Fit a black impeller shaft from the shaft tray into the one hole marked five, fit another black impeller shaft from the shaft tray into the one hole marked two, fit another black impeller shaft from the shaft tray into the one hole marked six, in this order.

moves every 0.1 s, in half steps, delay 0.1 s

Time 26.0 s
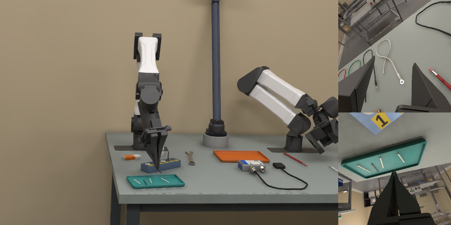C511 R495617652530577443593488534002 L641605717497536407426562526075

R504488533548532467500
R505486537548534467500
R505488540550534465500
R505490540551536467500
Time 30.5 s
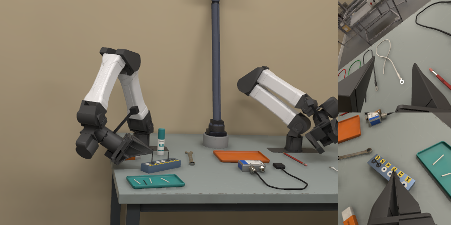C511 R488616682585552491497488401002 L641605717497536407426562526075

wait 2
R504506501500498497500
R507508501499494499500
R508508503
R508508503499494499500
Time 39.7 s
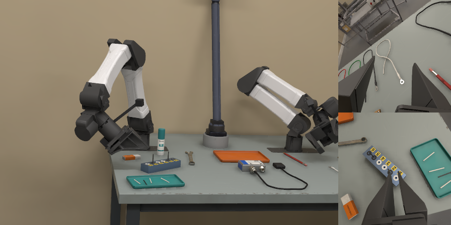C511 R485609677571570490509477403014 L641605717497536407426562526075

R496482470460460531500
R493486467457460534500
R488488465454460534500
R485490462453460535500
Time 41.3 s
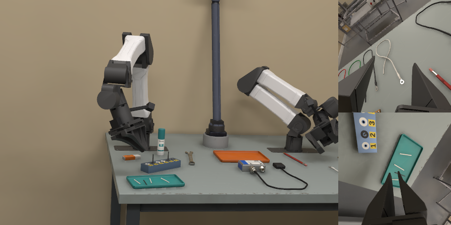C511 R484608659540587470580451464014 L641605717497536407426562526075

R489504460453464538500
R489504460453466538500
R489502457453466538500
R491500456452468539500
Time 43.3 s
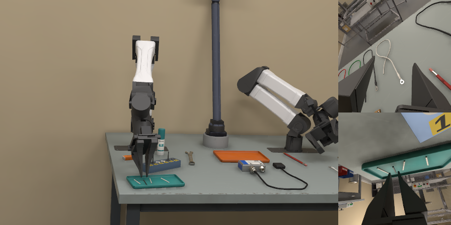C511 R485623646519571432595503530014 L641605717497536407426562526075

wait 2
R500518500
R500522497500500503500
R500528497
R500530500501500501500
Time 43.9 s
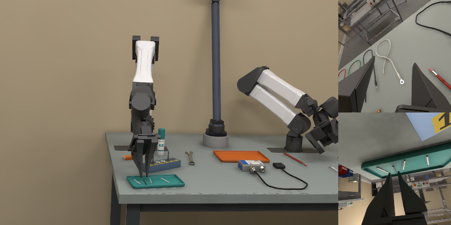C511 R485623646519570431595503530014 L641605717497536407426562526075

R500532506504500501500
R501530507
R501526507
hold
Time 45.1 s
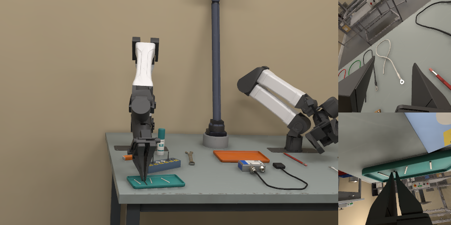C511 R485625645519569430596504529002 L641605717497536407426562526075

hold
hold
hold
R503522511507500501508
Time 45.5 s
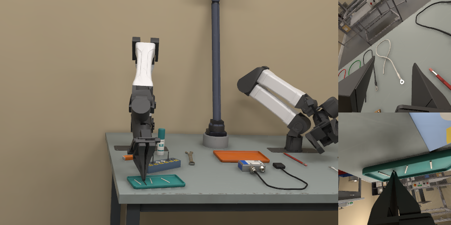C511 R485625645519569430596504529002 L641605717497536407426562526075

R503518511
R503498511
R501476513
R501456507503500500500
R500440500499500501500
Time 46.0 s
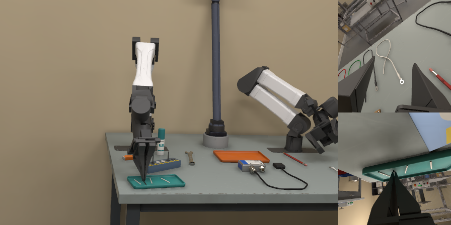C511 R485624646519570431596503529002 L641605717497536407426562526075

R501438493
R500448489
hold
hold
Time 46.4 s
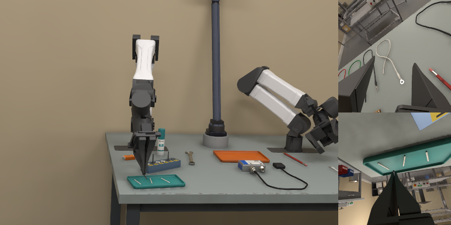C511 R485619645519569431596504529002 L641605717497536407426562526075

R501464524510502502500
R502438545517502503500
R507406561518498507500
R514384568515492513500
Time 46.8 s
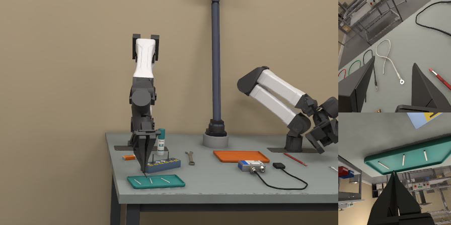C511 R486617648518573435596502529002 L641605717497536407426562526075

R516396568518482521500
R516424565525474529500
R514456562534466537500
R509474561536462543500
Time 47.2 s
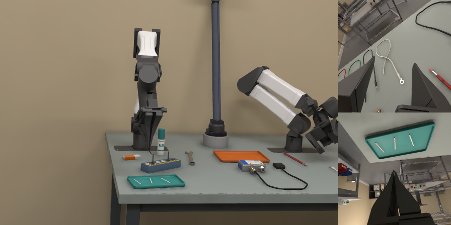C511 R489600653518576438593508536002 L641605717497536407426562526075

R508484557536460546500
R505492554538460547500
R504496552535460547500
R502492548532460547500
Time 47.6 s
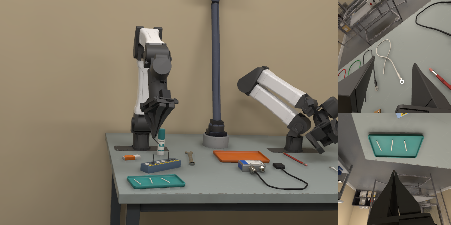C511 R493595659514586451583518554002 L641605717497536407426562526075

R502492545528458548500
R502492542525458548500
R501492538524458547500
R500492537522458548500
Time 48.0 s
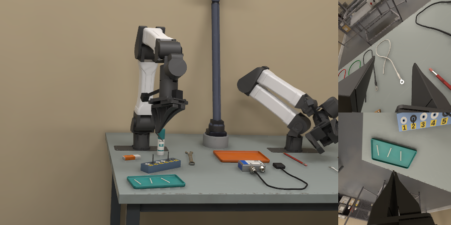C511 R496594664505593463566525570002 L641605717497536407426562526075

R498492533521458547500
R498494533518458547500
R498496533518458547500
R497498534517458548500
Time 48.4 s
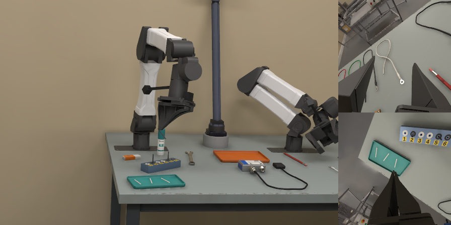C511 R499594669494595471546529584002 L641605717497536407426562526075

R498498533517456548500
R500498531514456548500
R498502530514456548500
R497506531514456548500
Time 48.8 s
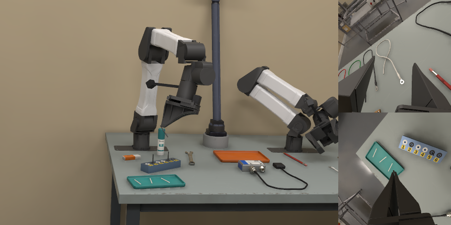C511 R501593674482595474523530593002 L641605717497536407426562526075

R495510532514456548500
R497508531511456548500
R500504528509456547500
R500500525505454545500
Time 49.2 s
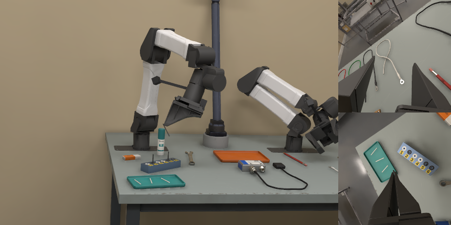C511 R503594679470592474498527596002 L641605717497536407426562526075

R500498525504454544500
R498498527502454545500
R498496527501456541500
R501496527500456540500
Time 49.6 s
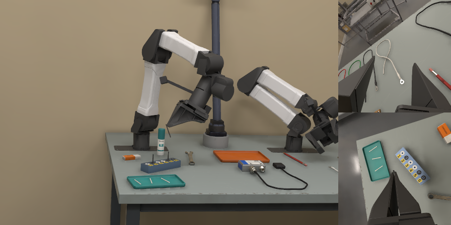C511 R505596683459586470473520594002 L641605717497536407426562526075

R503500528498456538500
R505506531497458537500
R508516534498458535500
R512528535497462531500
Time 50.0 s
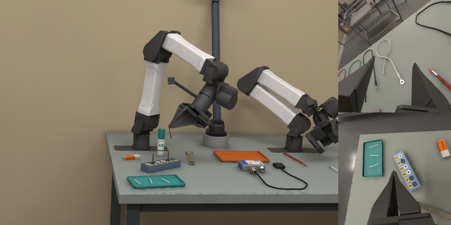C511 R507598689451579463452511587002 L641605717497536407426562526075

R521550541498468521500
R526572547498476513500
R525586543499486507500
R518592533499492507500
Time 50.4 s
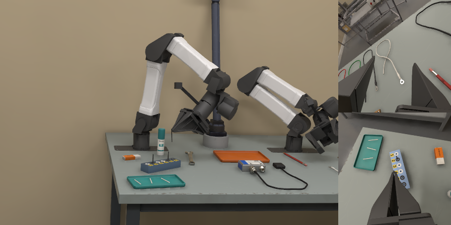C511 R510605696449574456437502577002 L641605717497536407426562526075

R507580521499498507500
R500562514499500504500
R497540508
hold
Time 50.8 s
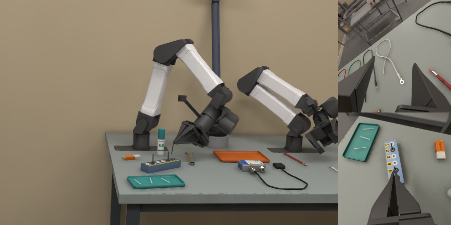C511 R511615700446572455435498576002 L641605717497536407426562526075

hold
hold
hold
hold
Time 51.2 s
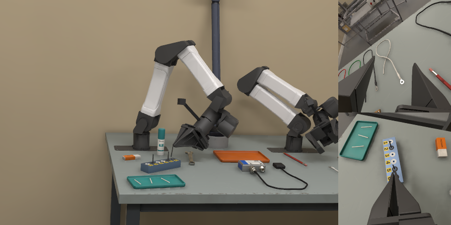C511 R511617700447572455435499576002 L641605717497536407426562526075

R506510500509498492500
R509512497517496483500
R510510499521496479500
R508506500521496476500
R506502500516498479500
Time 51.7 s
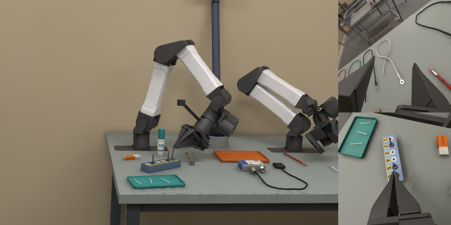C511 R511617699451577458434500575002 L641605717497536407426562526075

R504502501513498485500
hold
hold
hold
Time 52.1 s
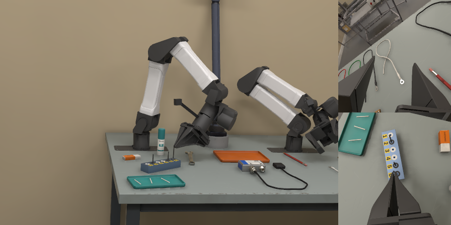C511 R512617699456581461434500575002 L641605717497536407426562526075

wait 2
R499506501503500500500
R500508500501500504500
R500510500501500507500
R499512501
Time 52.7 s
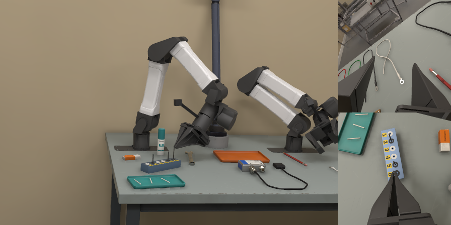C511 R512617699457582462434499575002 L641605717497536407426562526075

R500514500500502506500
R501512499499504501500
hold
hold
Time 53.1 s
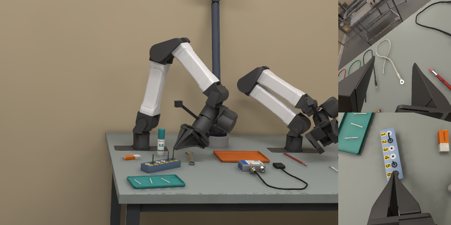C511 R512619699454581463434497575002 L641605717497536407426562526075

hold
hold
R504508499497502494500
R506512497496502490500
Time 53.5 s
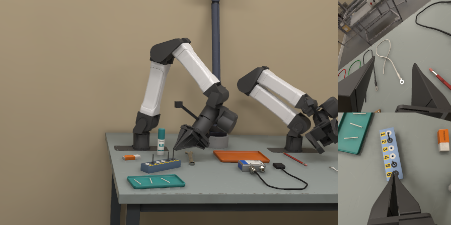C511 R512619699454581463434497575002 L641605717497536407426562526075

R507516499496502487500
R506522500497502486500
R504520501
R504518504
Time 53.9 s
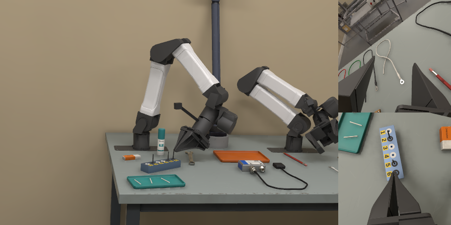C511 R512621699456582462434500575002 L641605717497536407426562526075

R504514504500502489500
R504510501
R503504500500502494500
R501500499499500499500
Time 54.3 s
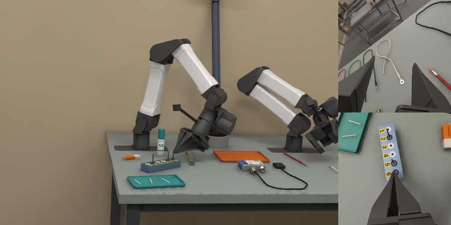C511 R512622699457582462434501575002 L641605717497536407426562526075

R500498497
hold
hold
hold
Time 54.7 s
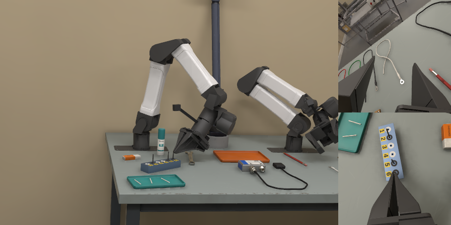C511 R512622699457582462434501575002 L641605717497536407426562526075

hold
hold
hold
hold
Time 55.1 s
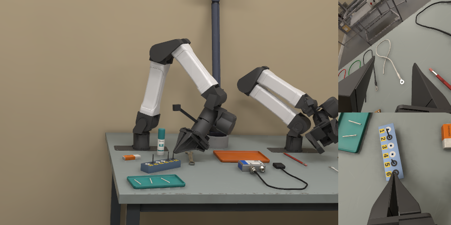C511 R512622699457582462434501575002 L641605717497536407426562526075

hold
hold
R501498499499500499528
hold
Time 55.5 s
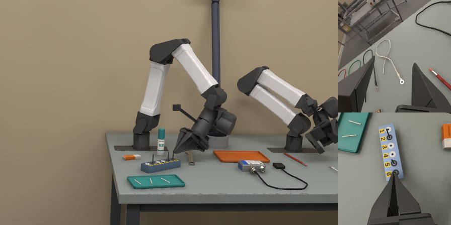C511 R512622699457582462434501575011 L641605717497536407426562526075

hold
hold
R500498497
hold
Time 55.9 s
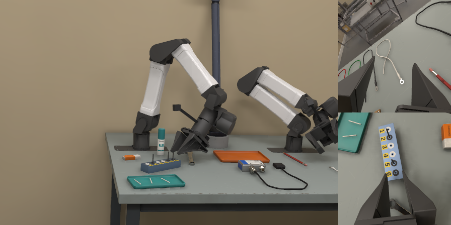C511 R512622699457582462434501575030 L641605717497536407426562526075

R499486504500504497500
R494456520501512496500
R493424532503520492500
R505394537502526479500
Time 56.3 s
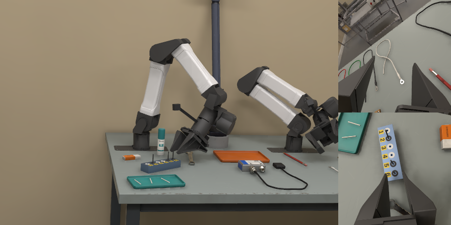C511 R512619700456582463436501577030 L641605717497536407426562526075

R515380535499528470500
R518384533499528467500
R512398527500526472500
R510412516500524475500
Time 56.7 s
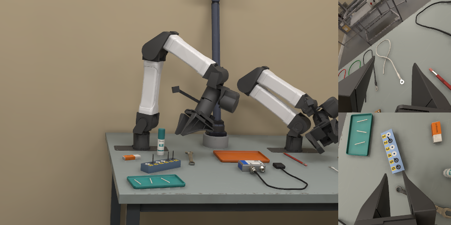C511 R516603702467587464446514583030 L641605717497536407426562526075

R507428507500520477500
R501450504500516483500
hold
hold
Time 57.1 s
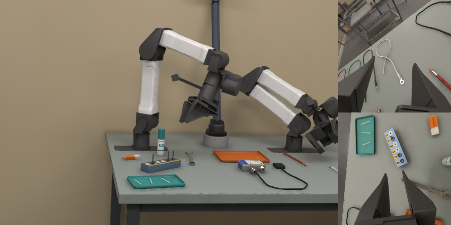C511 R518594702472590465453519586030 L641605717497536407426562526075

hold
hold
hold
hold
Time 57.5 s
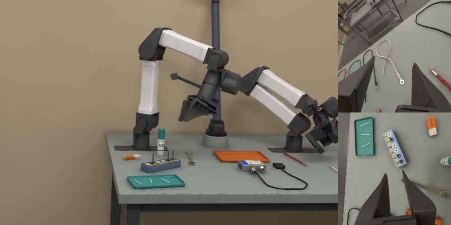C511 R517594703472590466454518587030 L641605717497536407426562526075

hold
hold
hold
hold
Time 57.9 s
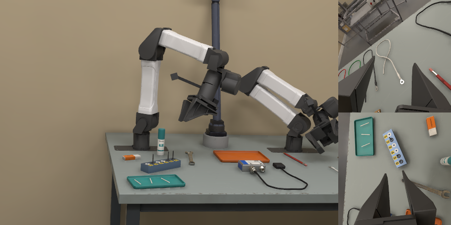C511 R517594703472590466454518587030 L641605717497536407426562526075

hold
hold
hold
hold
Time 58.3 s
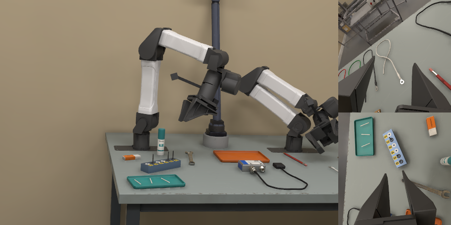C511 R517594703472590466454518587030 L641605717497536407426562526075

done
